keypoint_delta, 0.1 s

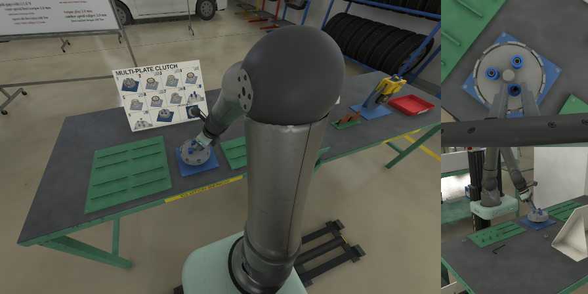R -83 534 478, -40 89 24, 51 0 86, 18. Base. Camera 625, 0 75 66, 100 0 0

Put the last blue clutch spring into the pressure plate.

R500509500509500516491500485 B500500500
